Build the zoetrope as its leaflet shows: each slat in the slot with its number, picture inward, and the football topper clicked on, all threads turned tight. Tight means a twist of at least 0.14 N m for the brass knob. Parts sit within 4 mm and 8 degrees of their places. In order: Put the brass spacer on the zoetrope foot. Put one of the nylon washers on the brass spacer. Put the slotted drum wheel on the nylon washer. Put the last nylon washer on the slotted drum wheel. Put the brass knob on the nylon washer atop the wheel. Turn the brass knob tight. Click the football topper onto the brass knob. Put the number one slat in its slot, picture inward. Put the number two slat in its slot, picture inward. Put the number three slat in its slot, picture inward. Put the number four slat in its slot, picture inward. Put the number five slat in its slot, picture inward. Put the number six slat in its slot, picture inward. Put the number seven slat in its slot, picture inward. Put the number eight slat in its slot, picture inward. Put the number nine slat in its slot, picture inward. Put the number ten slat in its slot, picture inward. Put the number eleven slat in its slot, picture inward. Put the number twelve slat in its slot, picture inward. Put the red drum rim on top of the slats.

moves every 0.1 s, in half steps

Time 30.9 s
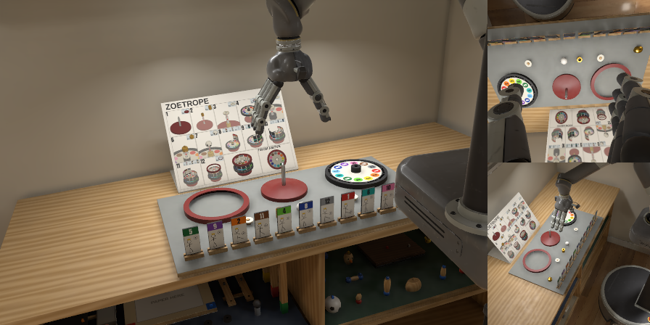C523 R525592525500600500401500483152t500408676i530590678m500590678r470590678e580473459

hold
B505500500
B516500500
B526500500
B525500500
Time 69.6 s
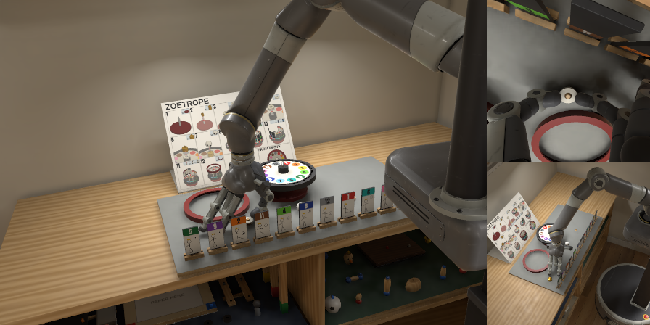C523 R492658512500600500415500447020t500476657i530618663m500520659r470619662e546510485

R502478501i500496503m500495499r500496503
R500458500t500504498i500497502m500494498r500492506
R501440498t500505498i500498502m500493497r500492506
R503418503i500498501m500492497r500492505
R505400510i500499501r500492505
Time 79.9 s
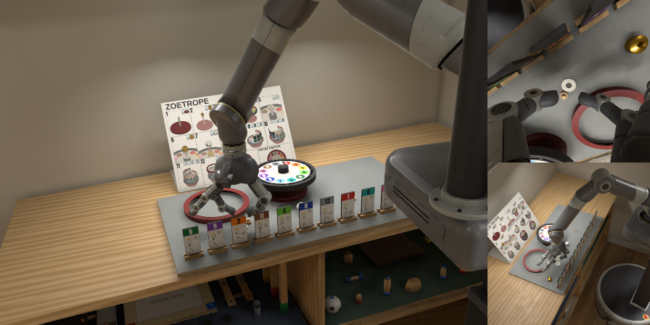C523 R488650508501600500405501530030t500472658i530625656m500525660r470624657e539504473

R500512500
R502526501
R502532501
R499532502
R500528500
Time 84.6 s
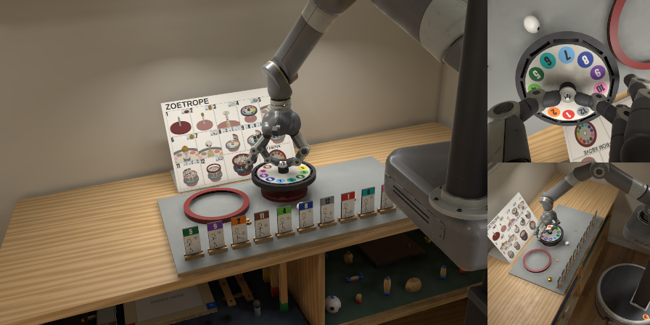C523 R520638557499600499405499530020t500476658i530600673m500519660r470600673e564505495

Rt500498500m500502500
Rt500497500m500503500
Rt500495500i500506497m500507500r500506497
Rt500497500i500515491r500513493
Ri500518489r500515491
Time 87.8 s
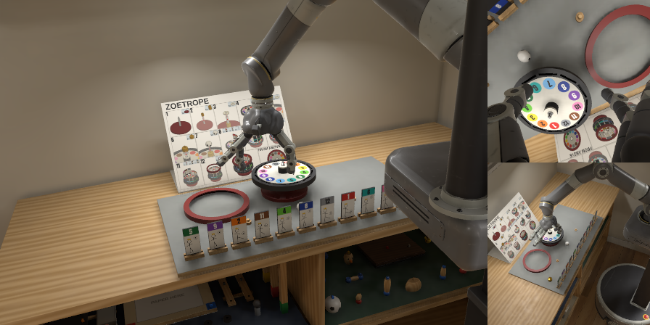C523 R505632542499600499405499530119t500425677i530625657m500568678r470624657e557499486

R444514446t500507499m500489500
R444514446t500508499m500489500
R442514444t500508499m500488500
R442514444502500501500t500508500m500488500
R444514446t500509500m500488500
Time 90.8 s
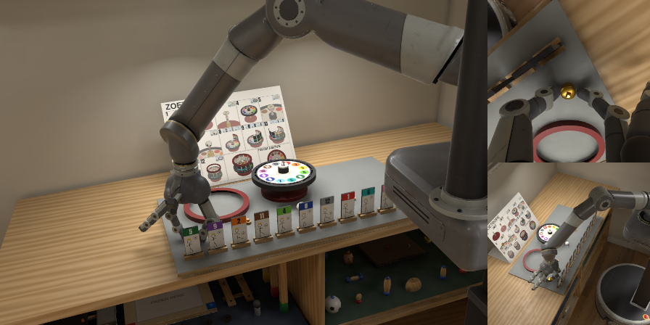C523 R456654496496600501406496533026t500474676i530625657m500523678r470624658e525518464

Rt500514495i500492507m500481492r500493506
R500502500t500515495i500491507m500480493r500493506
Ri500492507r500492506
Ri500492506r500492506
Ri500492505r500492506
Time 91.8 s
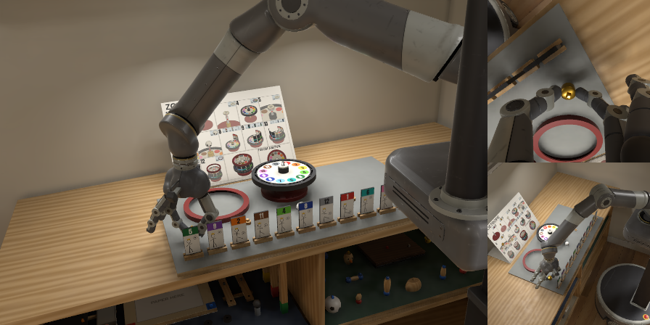C523 R456648496496600501406496533022t500476675i530601673m500521677r470605672e526514463

R508406507500498500500i500494503r500498501
R518400516500494500500i500496502r500496502
R541420538500484500500
R562450559500476497500i500498501
R576478574500470497500r500497501
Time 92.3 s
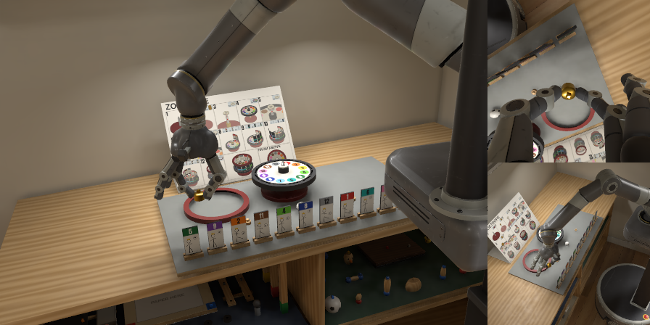C523 R465626504496600502403496522022t500476675i530596676m500521677r470600674e538499465

R582494577498468499500
R583498578498468499500r500497501
R583498578500468500500r500497501
R582500577500468500500
R580500575498468499500
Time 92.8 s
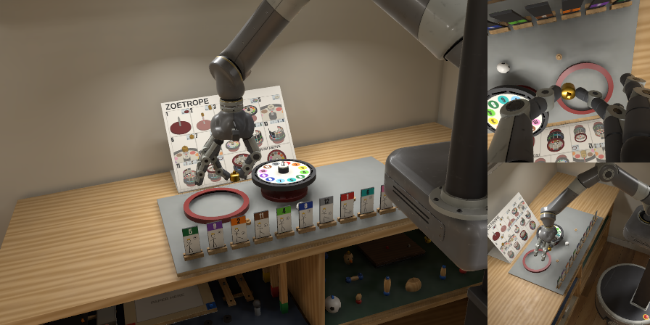C523 R488626525496600500401496491022t500476675i530595676m500521677r470595676e553495479

R581500578500468500500
R581500578500468500500
R582498577501468498500
R580500575501470498500
R573500569500472500500
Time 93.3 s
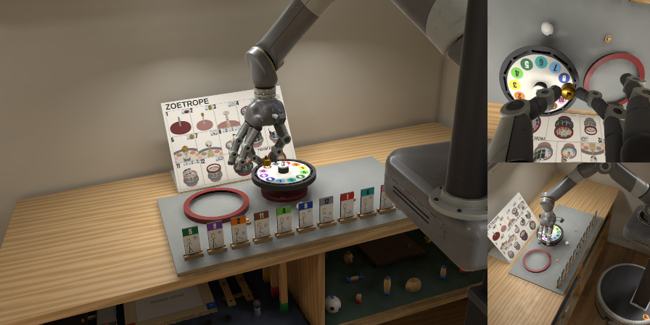C523 R510626547496600499408496461022t500476675i530595676m500521677r470595676e567497491

R562500559500474500500
R544504541500482500500
R524510521500492500500
R509508511501496498500
R503502503
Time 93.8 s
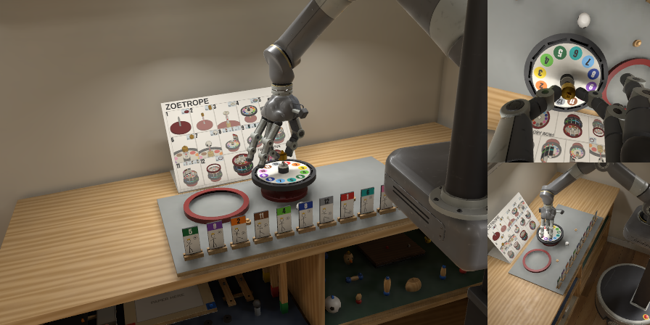C523 R521627557497600498415496447022t500476675i530595677m500521677r470595676e574500496

hold
hold
R501504498500500503500
R503508497
R504510498500500503500
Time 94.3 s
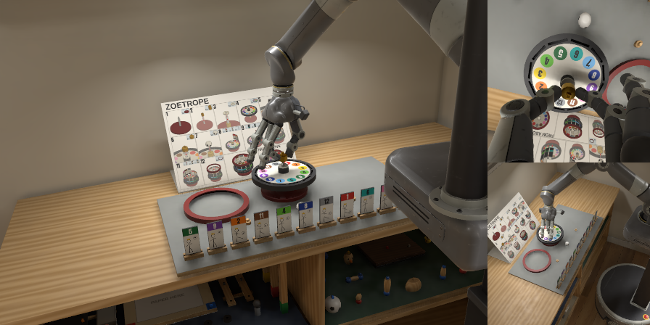C523 R521628556496600498415495447022t500476675i530595677m500521677r470595676e575500497

R500510500
R500512500
R500510500
R500506500
hold
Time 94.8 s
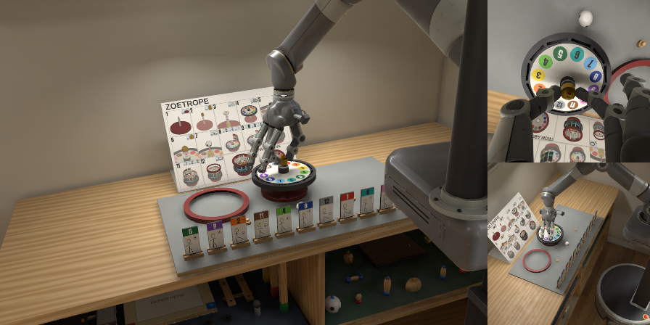C523 R521631556495600498415495447022t500476675i530595677m500521677r470595676e575501498

hold
R500500500500524500500t500521492i500502498m500468485r500503499
R501500498500550500500t500531485m500455473
R500500497500574500500t500532485i500501499m500454473r500501500
R500500497500594500500t500532484m500453472r500498501
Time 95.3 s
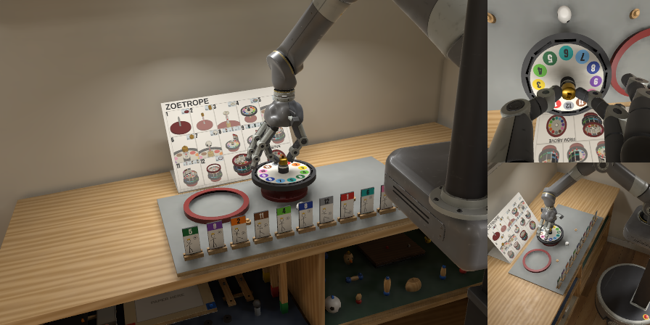C523 R521631556495600501401495489021t500477675i530596675m500521677r470597675e572500495

R498500499500604500500i500499501e457490470
R498500499500608500500
R498500499500608500500
R498500499500608500500
R500500500500608500500
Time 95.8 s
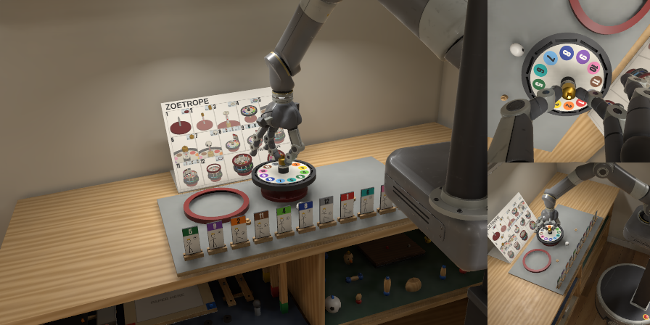C523 R521631556498600505441495580020t500477675i530595676m500521677r470595676e560498487

R500500500500606500500
R500500500500606500500
R500498500500608500500
R500498500500608500500
R502500501500606500500
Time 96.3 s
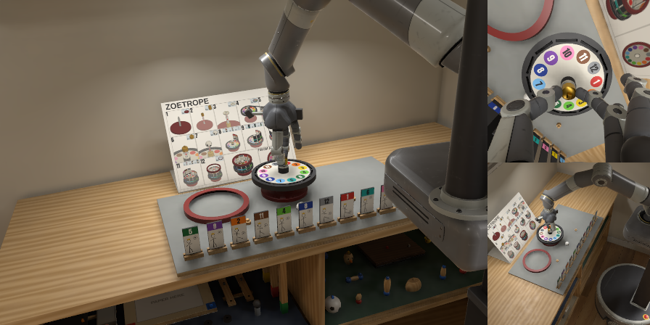C523 R521631557503600504540495592020t500477675i530595676m500521677r470595676e548502480

R502500501500608500500
R502498501500608500500e456530478
R502498501500606500500
R502500501500606500500
R503498500500608500500
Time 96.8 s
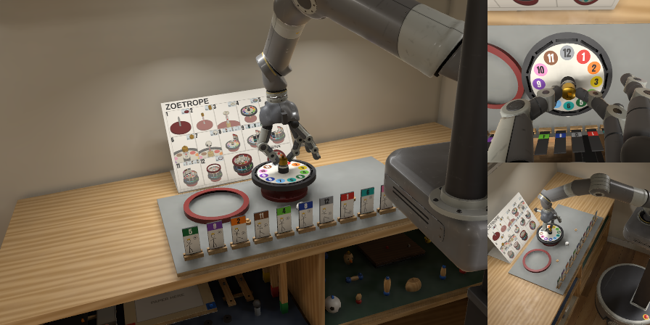C523 R521631557505600500599495512020t500477675i530595676m500521677r470595676e537510475

R503498500498608499500
R503498500498608499500
R503500500500604500500t500526489i500499500m500461479r500499500
R503498500500586500500t500510496m500484494
R501498498500562500500t500499500i500501500m500500501r500501500
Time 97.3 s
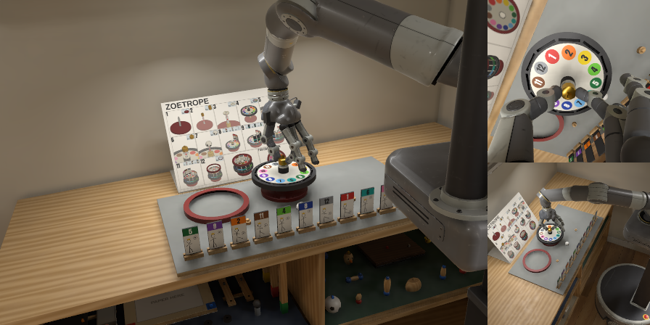C523 R521631557503600495568495427022t500476675i530594676m500522677r470594676e530518472

R501500498500534500500t500498500i500501500m500502500r500501500
Rt500497500m500503500
Rt500497499m500503499
hold
R501500498500496500500t500498500
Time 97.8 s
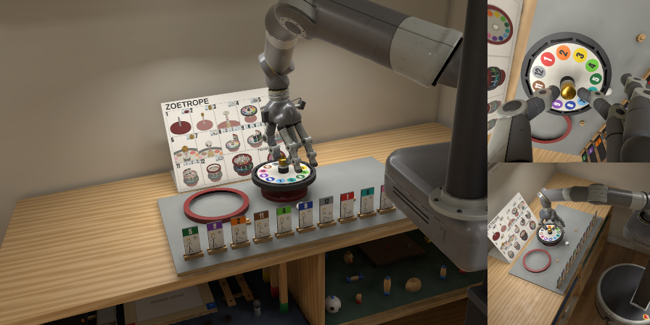C523 R521631557502600495561495421030t500472675i530596676m500525677r470596676e530519472

R500500500502480501500i500512494m500502501r500512494
R500500500502458501500t500498501i500517491m500502501r500517490
R503500500502430501500i500516490m500502501r500521487
R503502500502408501500t500498501i500513491m500502500r500517488
R500500500502400501500i500511492r500512491
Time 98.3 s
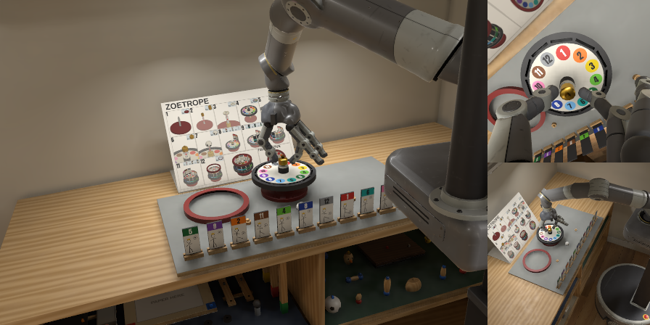C523 R521631557503600498596496471034t500470676i530616664m500528678r470619662e533514473

R500500500502398501500i500510492m500501500r500506494
R500500500500398503500i500506494r500504497
R500500500500398503500i500504496r500504496
R500500500500400503500i500505496r500504496
R500500500499400502500r500502498
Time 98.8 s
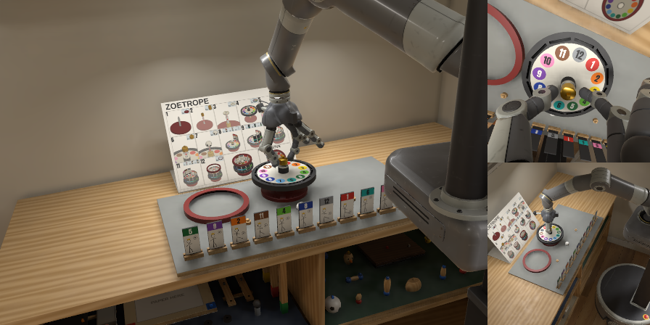C523 R521632557501600501577498564035t500470676i530623659m500528678r470625657e542506478

R500500500497398503500
R500500500497398503500i500501499e533488523
R502498501499398502500
R500500497500398500500
R500500500500400500500
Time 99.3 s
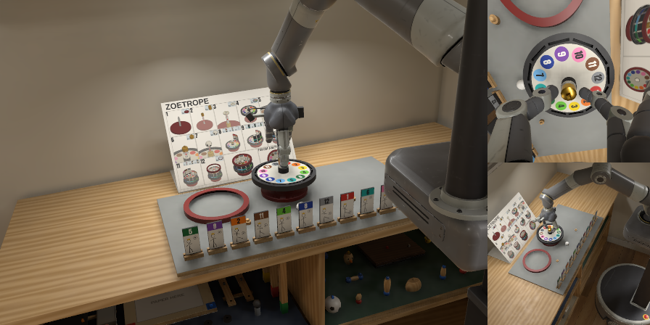C523 R521632557500600500487500599035t500470676i530625657m500528678r470625656e552502484

R500500500500400500500
R500500500500400500500
R501500498500398500500
R500500500500398500500
R500500500500398500500
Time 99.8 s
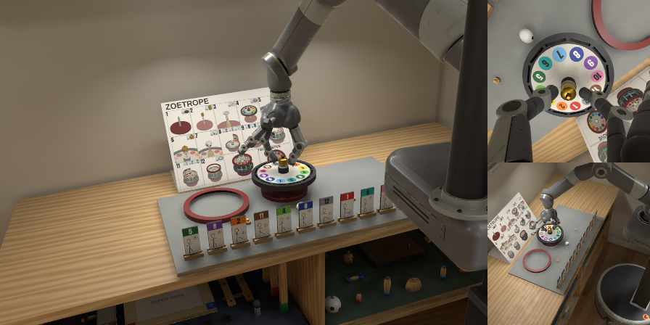C523 R521632557500600500410500543035t500470676i530625657m500528678r470625657e561501490

R500500500498398499500
R501500498498400499500
R501500498500400500500
R501500498500402500500t500503500m500497500
R500500500500418500500t500505500m500495500
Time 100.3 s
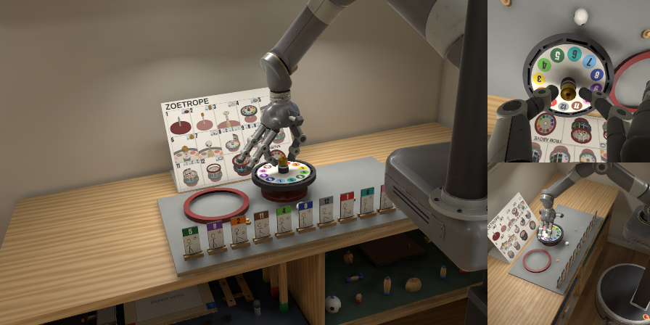C523 R521632556500600500413500451033t500471676i530625657m500527678r470625657e569502495

R500500500500440500500
R500500500500468500500t500505500m500495500
R500500500500494500500t500501500m500499500
R498500499500520500500t500508497i500497502m500488496r500497502
R498500499500544500500t500521491i500494505m500470486r500493506
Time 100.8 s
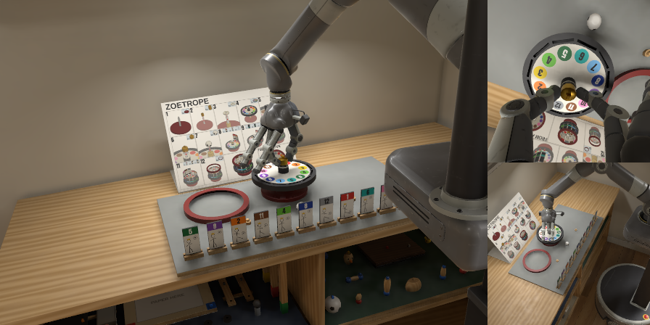C523 R521632556500600500418500442023t500475675i530623658m500521677r470623658e571502497

R500498500500570500500t500532485i500493506m500455475r500493506e476494485
R500498500500592500500t500532485i500492506m500456475r500492506
R499496502500600500500i500492506r500492506
R499496502502602501500t500530486i500492506m500457476r500492506
R499496502502602501500t500529487i500492505m500458477r500492505
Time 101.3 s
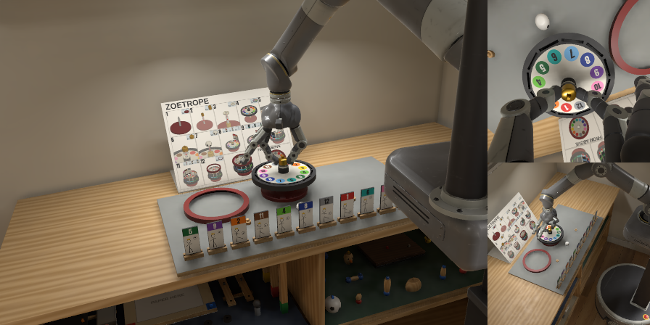C523 R521632556500600500404500529020t500477675i530612667m500520677r470611667e564501492

R500496500500602500500t500528487i500492505m500459478r500492505
R502496501500602500500i500492505m500460478r500492505
R502496501500602500500t500527488i500492505m500460479r500492505
R502496501500602500500i500492504m500461479r500492504
R502496501500602500500r500494503
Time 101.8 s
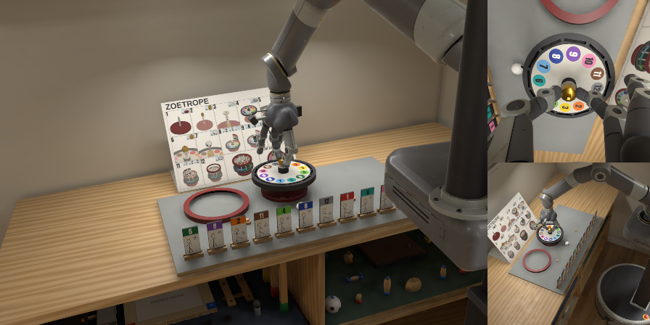C523 R521632557500600500472500596020t500477675i530599675m500520677r470599674e555502487

R503496500500602500500i500496502r500495502e461506474
R503496500501602498500i500496501r500496502
R503496500501602498500
R503496500500602500500
R503496500500600500500
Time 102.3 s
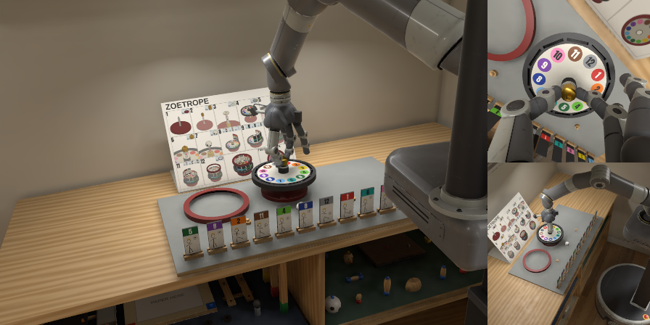C523 R521632557500600500565500576020t500477675i530594676m500520677r470595676e545505481

R504496498500602500500
R504496498500602500500
R503496497500602500500
R503496497500602500500
R503496497500602500500
